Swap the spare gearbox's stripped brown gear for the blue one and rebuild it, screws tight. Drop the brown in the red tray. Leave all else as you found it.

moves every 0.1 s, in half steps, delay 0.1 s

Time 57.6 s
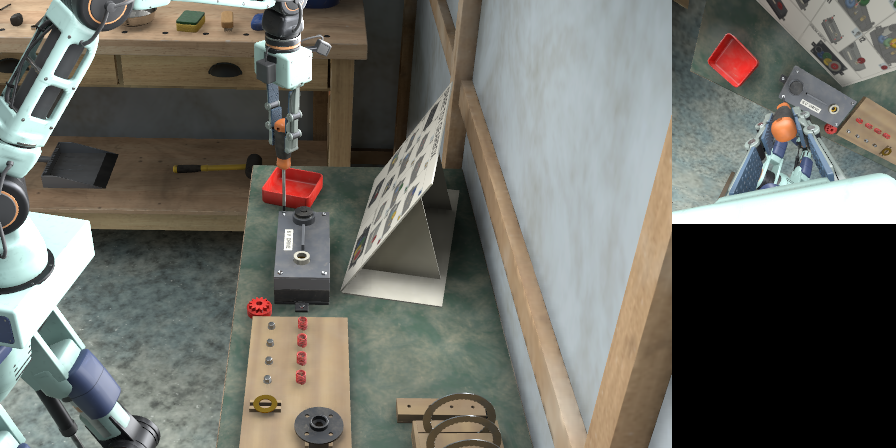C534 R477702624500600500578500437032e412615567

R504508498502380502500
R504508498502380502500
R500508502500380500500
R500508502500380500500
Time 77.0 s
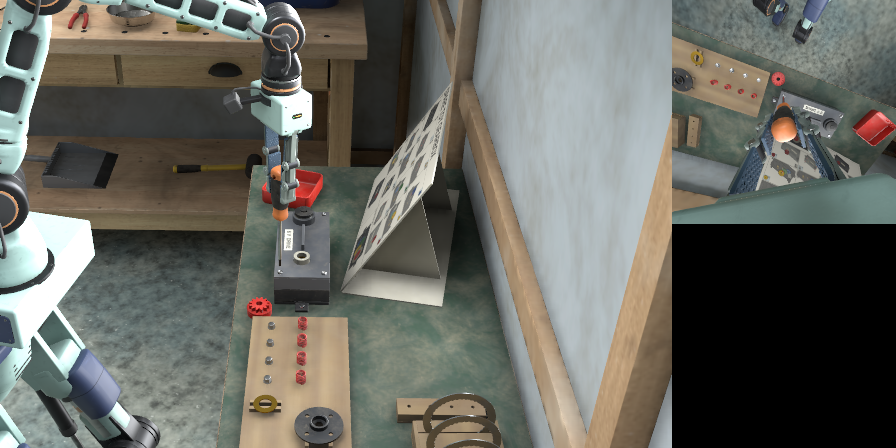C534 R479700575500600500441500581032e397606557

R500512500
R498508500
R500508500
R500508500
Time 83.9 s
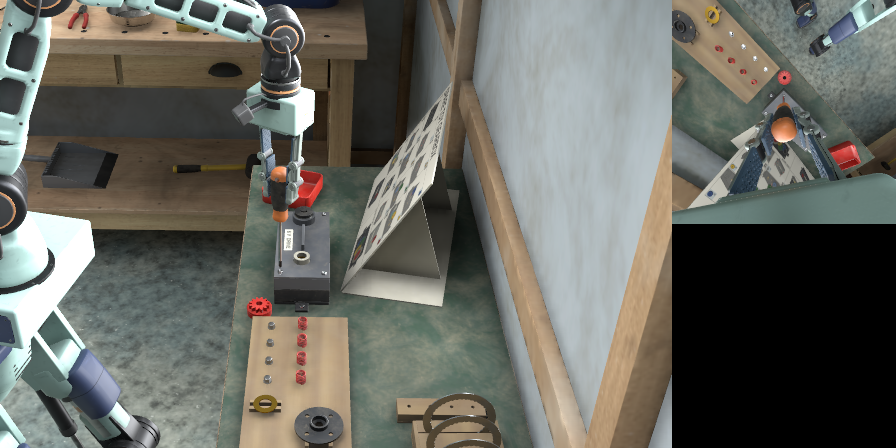C534 R479699575500600500412500548032e397605555

R480456493500556500500
R473474481500554500500
R477490479500534500500
R485498483
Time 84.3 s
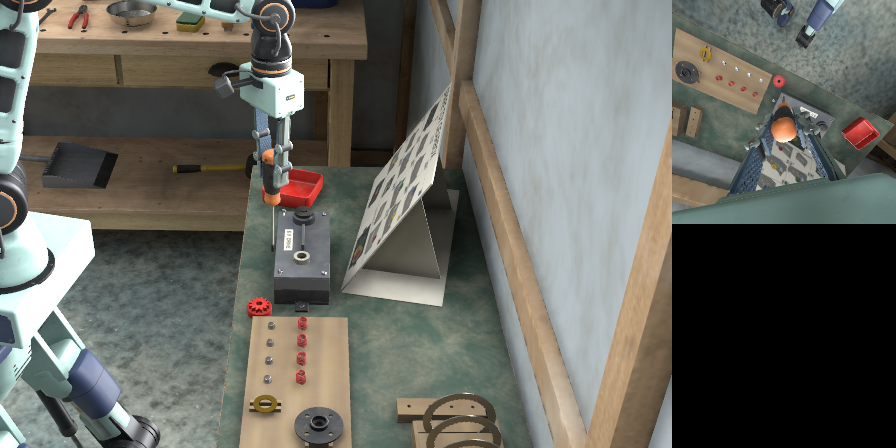C534 R475691574501600500437500578032e390603554

hold
hold
hold
R500500500
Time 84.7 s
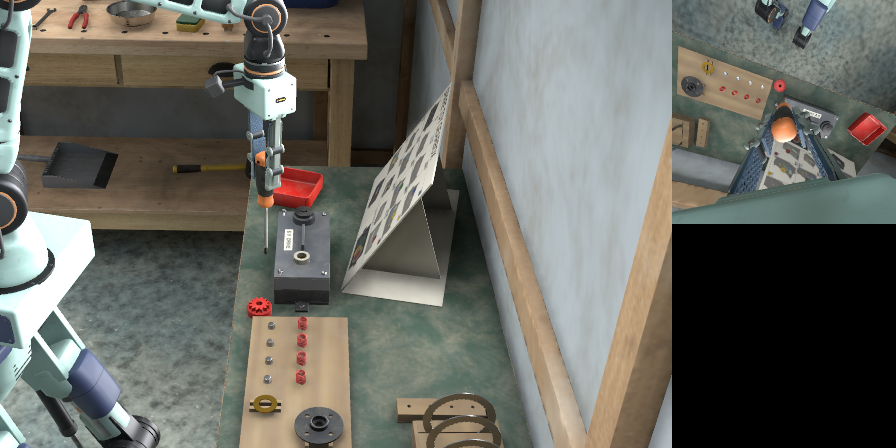C534 R473690571500600500441500581032e389603553

hold
hold
R525512515
R543528526
R535540522
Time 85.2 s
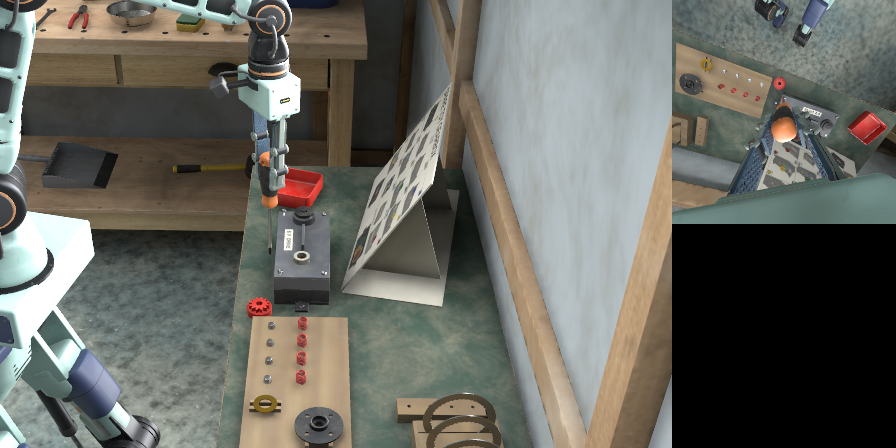C534 R476692573500600500441500581032e391603554

R514538509500502500500
R500528500
R500522498
R500516498
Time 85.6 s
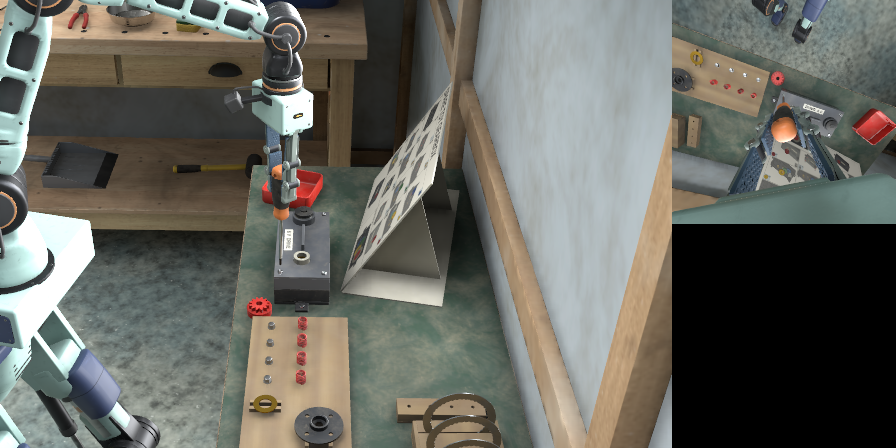C534 R480700575500600500441500581032e397606556

R500512500
R498510500
R498508500
R500508500
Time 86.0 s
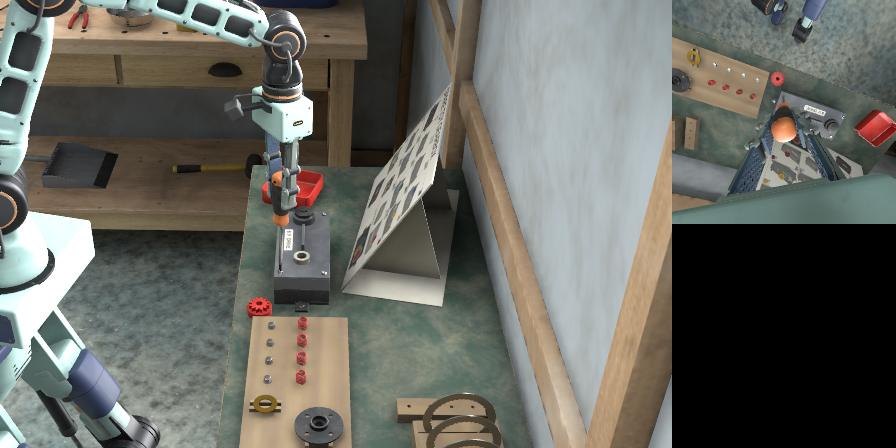C534 R480703575500600500441500581032e398606557

R500508500500496500500
R500508500500474500500
R500508500500448500500
R498508502500418500500
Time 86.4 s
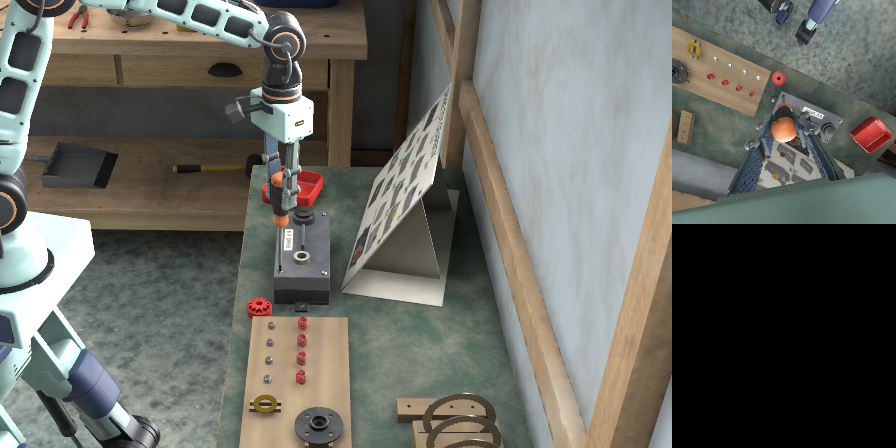C534 R479703575500600500431500572032e398606556

R498508502500394500500
R498508498502382500500
R496506496502380500500
R498506496502378500500
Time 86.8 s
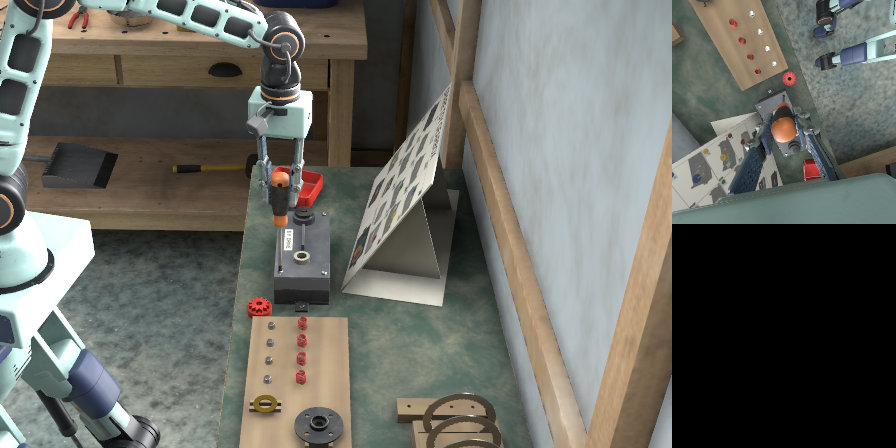C534 R479703576500600500400500503032e398606555

R498506498500380500500
R500506498500380500500
R500506498500380500500
R500506498500378500500
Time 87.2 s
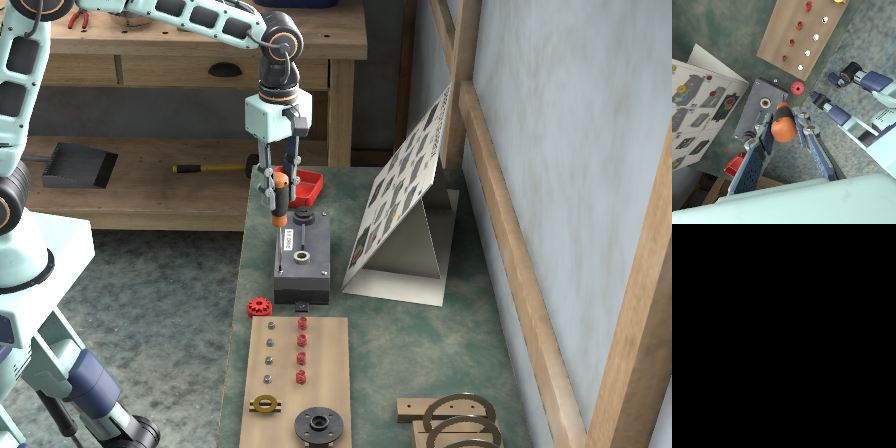C534 R478703575500600500435500424032e398606552

R502506498500378500500
R502506498500378500500
R502506496502378500500
R504506496502380500500
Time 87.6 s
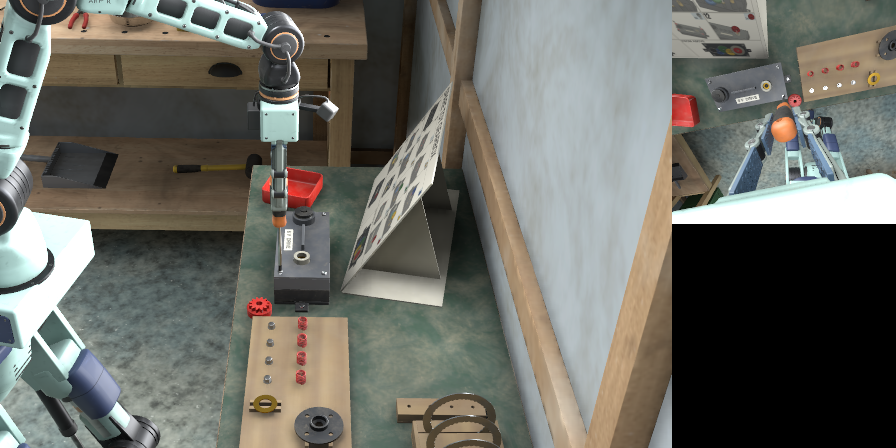C534 R478703575500600500520500402032e399606550

R504506496502382500500
R504506500500378500500
R502506502500380498500
R504506502500380500500
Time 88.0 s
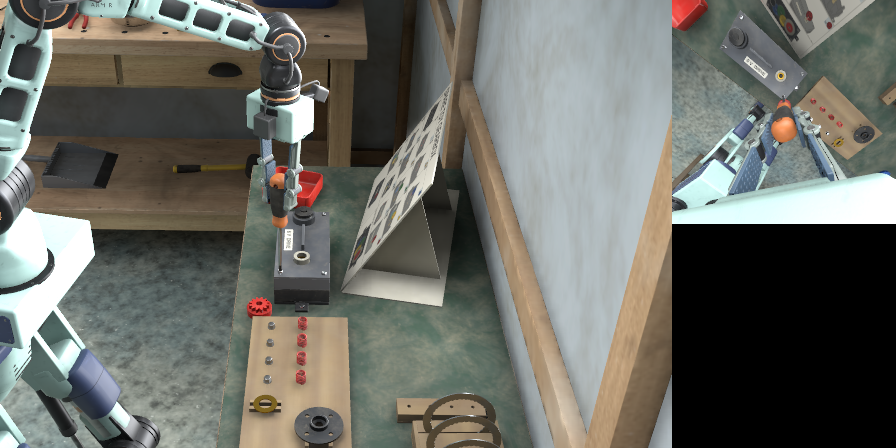C534 R479703574500600500589500455032e400606548

R504506500502382500500
R504506500502380500500
R502506502502378500500
R504506502502380500500
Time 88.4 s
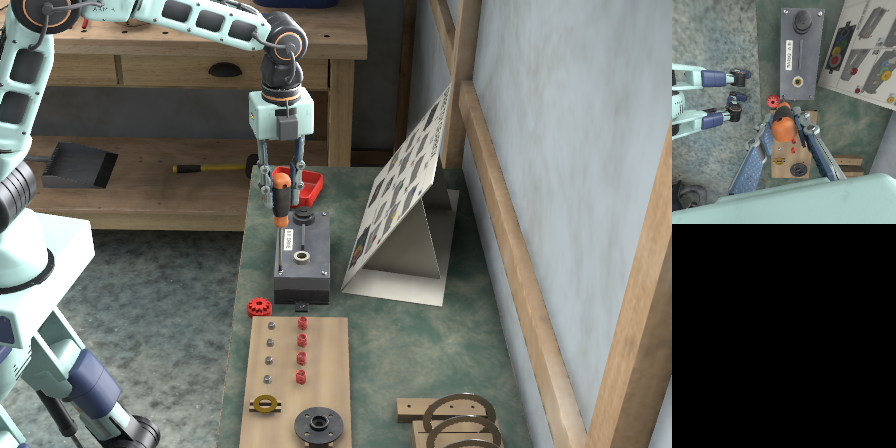C534 R479703574500600500591500541032e401607545

R502506502502386500500
R502506500502428500500
hold
hold
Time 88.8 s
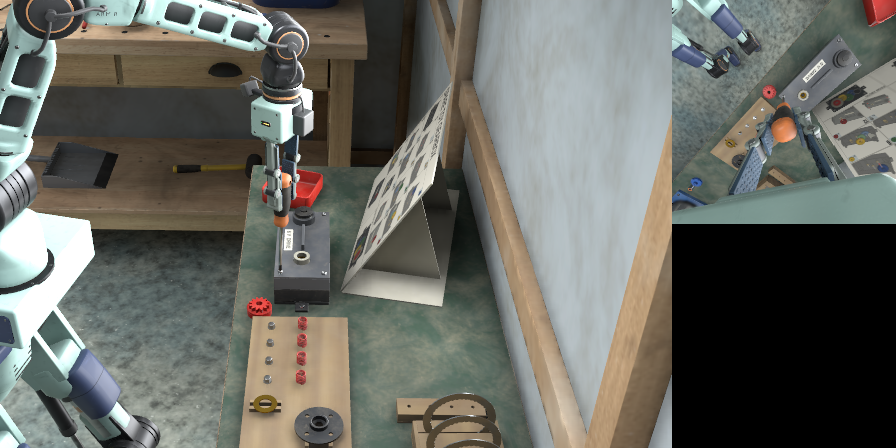C534 R480703575500600500548500588032e402607542

hold
R500498500
R498492500500508498500
R498490498500546498500
R498494496500590500500
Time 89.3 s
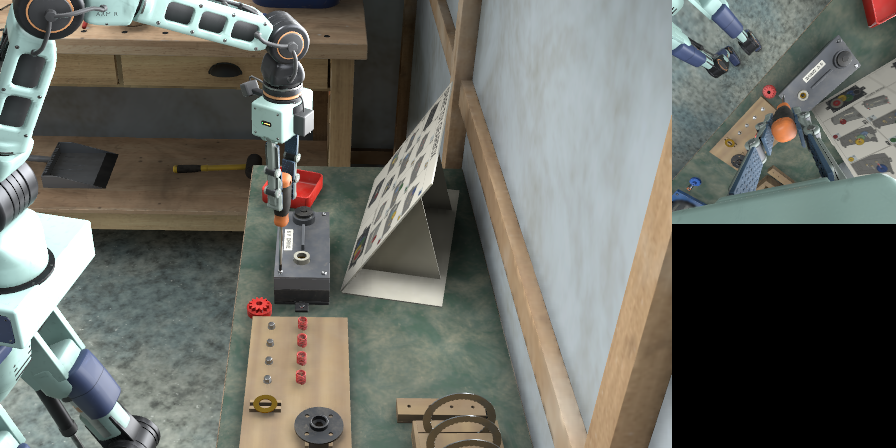C534 R480702575500600500550500587032e402607542

R498498500498610500500
R498500500498612500500
R498500500498612500500
R498500498500614500500
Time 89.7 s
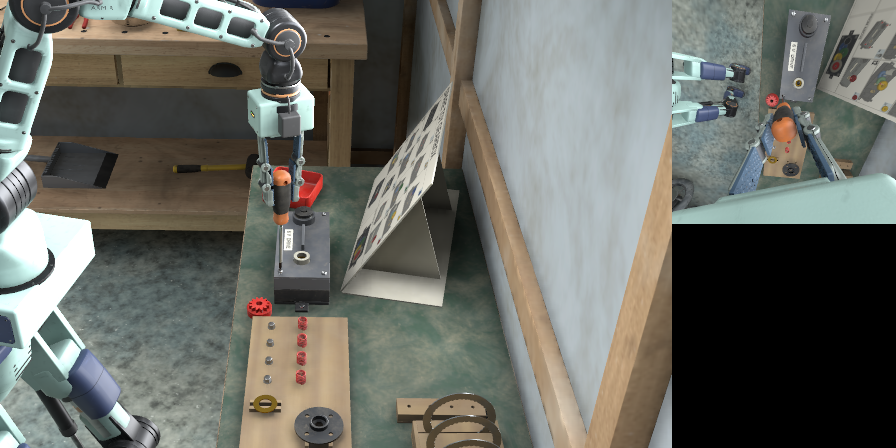C534 R479701574500600500595500530032e400606545

R498498498500614500500
R496498500500614500500
R496500500500614500500
R498500502498612500500
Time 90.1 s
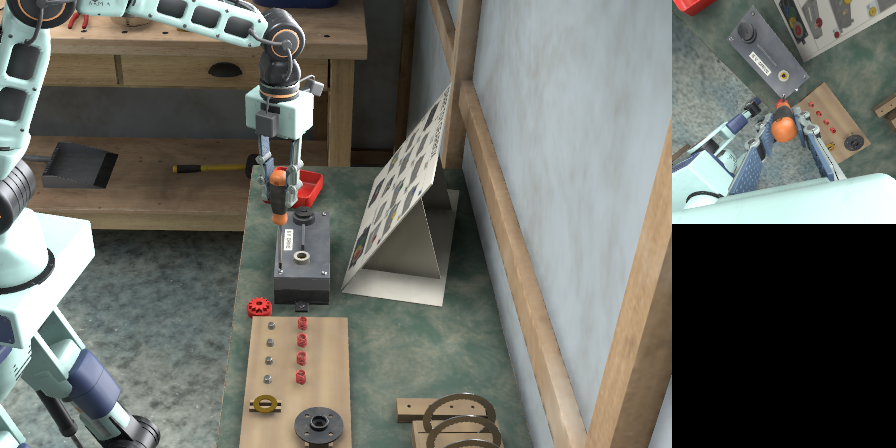C534 R479701574500600500585500447032e399606548

R500500504498614500500
R500500502500612500500
R500500502500614500500
R500498502500614500500
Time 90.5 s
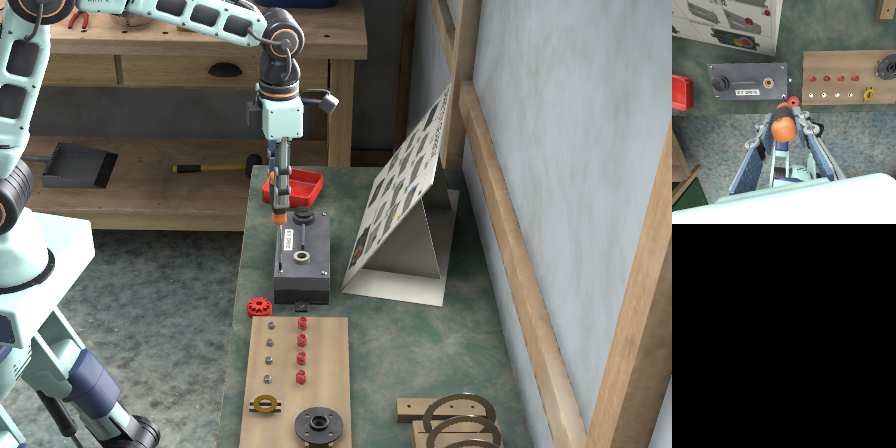C534 R478701575500600500516500401032e398606550

R500500506498614500500
R502500504498612500500
R500500502498614498500
R498500500500612498500
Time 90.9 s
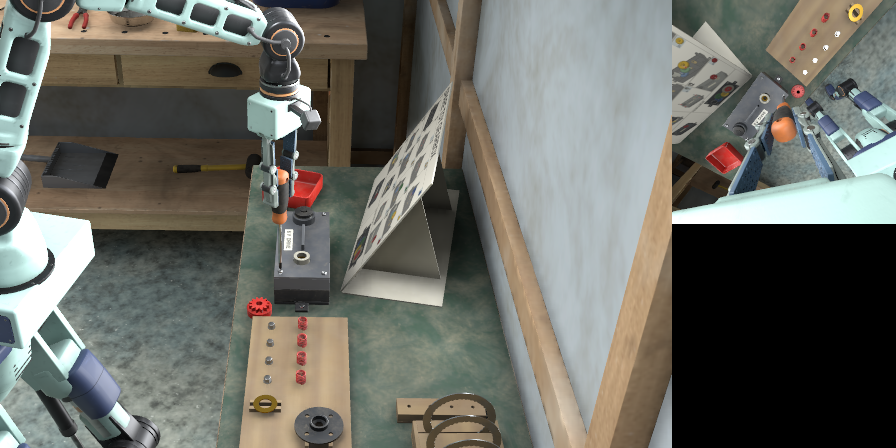C534 R479701575500600500436500423032e398606552

R502500500500614500500
R504500500500614500500
R504502502498614500500
R502500500498606500500
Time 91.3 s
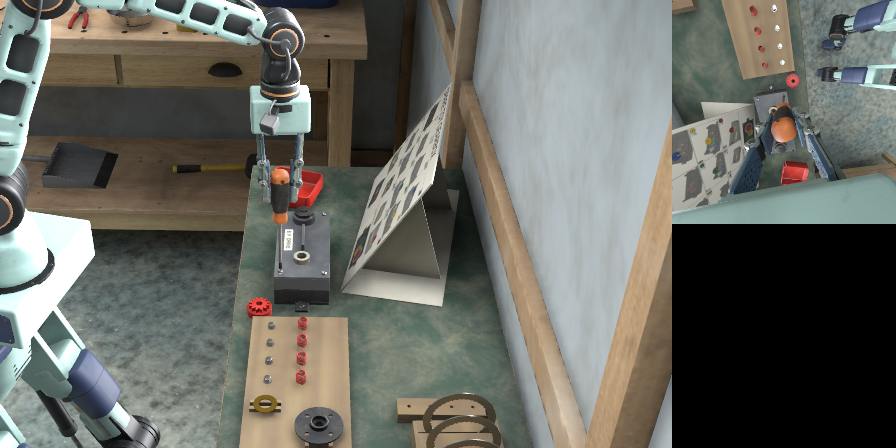C534 R479701575500600500400500498032e397606554

R502500498500566500500
R502500498500524500500
hold
R500500502
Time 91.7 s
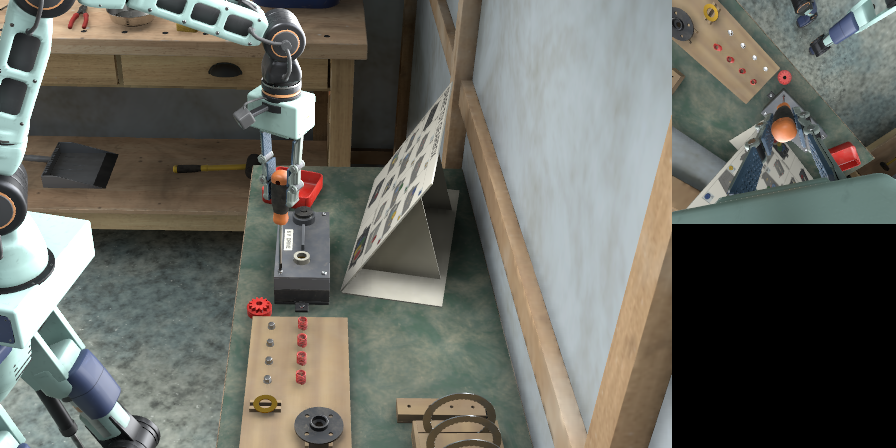C534 R479702575500600500412500547032e398606555

R500498502
R500488500
R498474500500504500500
R494458500500524500500
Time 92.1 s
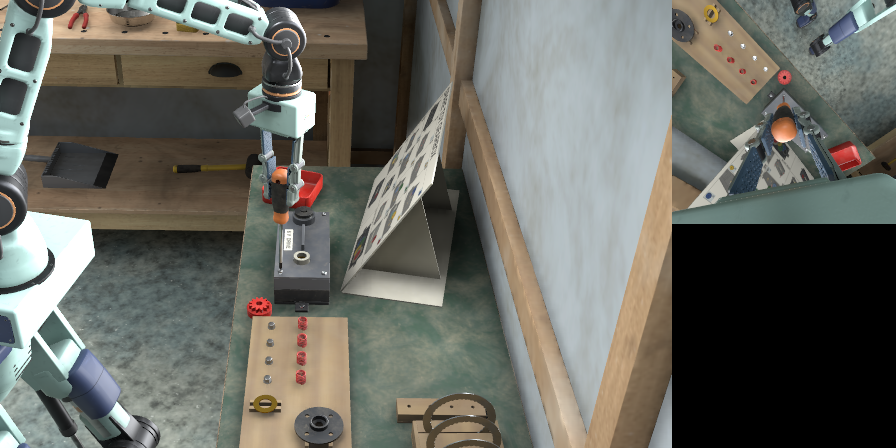C534 R480701576500600500412500547032e398606556

R490448500500546500500
R482456493500558500500
R477474481500556500500
R479490479500534500500
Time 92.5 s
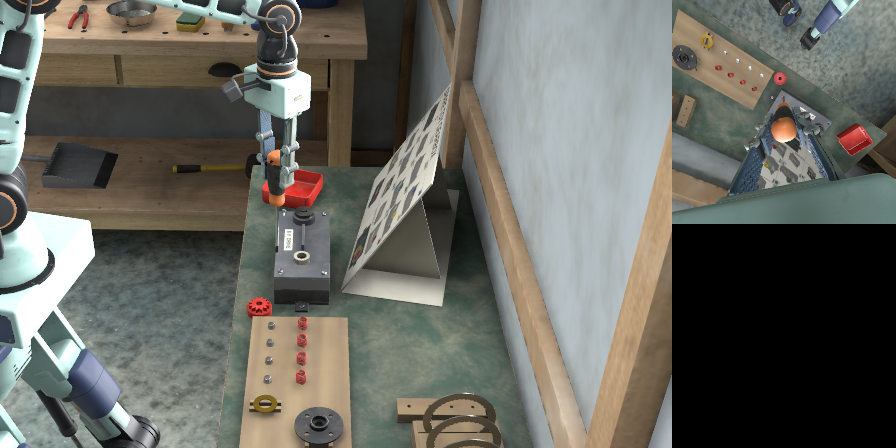C534 R477691575500600500429500571032e393604555

R485496483
hold
R498500496
hold
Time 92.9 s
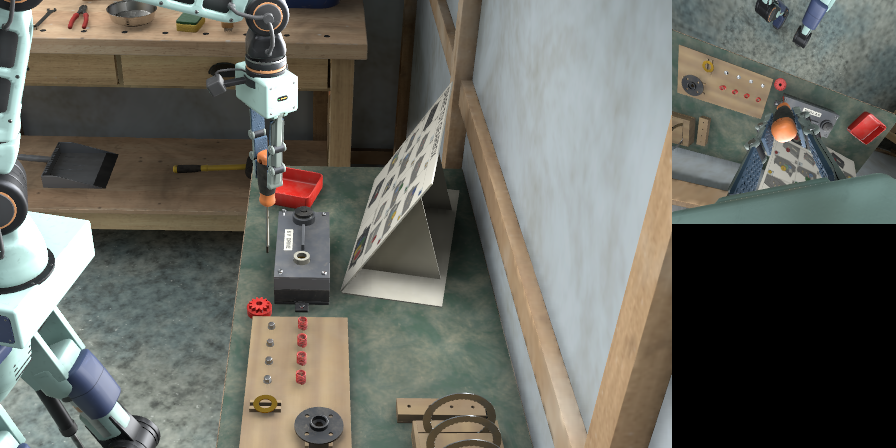C534 R474690571500600500441500581032e389603553

hold
hold
R521514515
R539530528
R533540522
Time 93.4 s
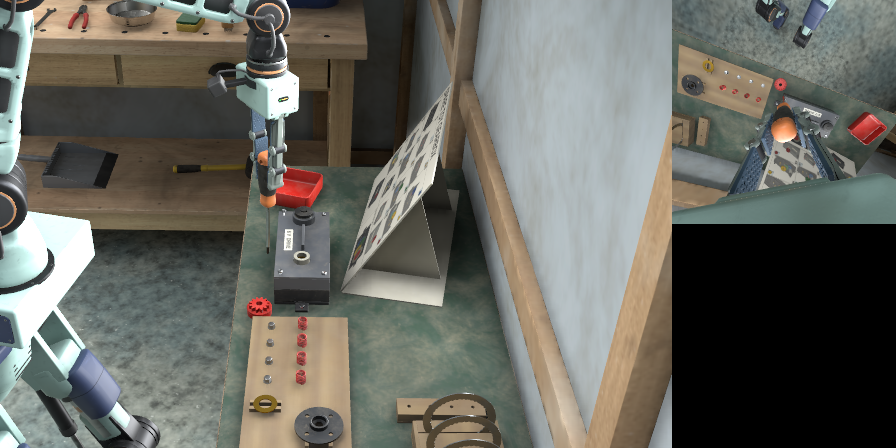C534 R475691572500600500441500581032e391604554

R512538507500502500500
R500528498
R500524500
R500518500
